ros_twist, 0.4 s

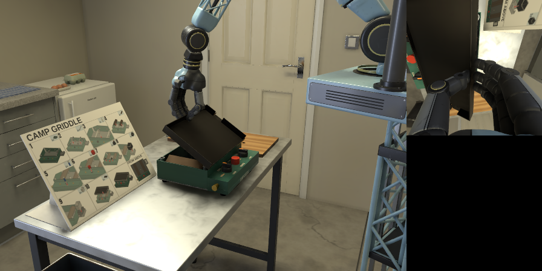R 597 350 219, 15 4 -99, 93 33 16, 0, tips 0 -15 176, 30 7 177, 0 7 177, -30 7 176. Base. Camera -452 1228 611, 70 -64 -33, -68 -74 -1

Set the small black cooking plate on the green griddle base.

twist: {linear: {x: 0.052, y: 0.019, z: -0.095}, angular: {x: -0.08, y: 0.23, z: 0.00}}
gripper: {position: 0.000}
thumb: {thumb_x: 0.000, thumb_y: 0.000, thumb_z: 0.000}
index: {index_x: 0.000, index_y: 0.000, index_z: 0.000}
middle: {middle_x: 0.000, middle_y: -0.004, middle_z: -0.001}
ring: {ring_x: 0.000, ring_y: 0.000, ring_z: 0.000}
cmd_vel: {linear: {x: 0.000, y: 0.000}, angular: {z: 0.000}}
